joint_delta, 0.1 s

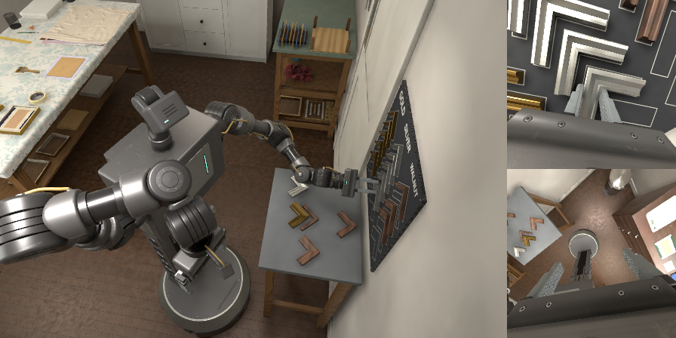R joints 163 25 -125 107 -77 61 158, 392 -234 1476, 0 0 -100, 0 -100 0, 110. L joints 15 46 -38 97 45 -16 -8, 640 461 1136, 96 20 18, 27 -65 -71, 30. Torso joints 901. Base. Camera 643 -411 2198, -34 52 -79, 84 54 -1

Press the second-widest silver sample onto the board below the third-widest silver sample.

R499499500499500500499500 L502499500496498501503499
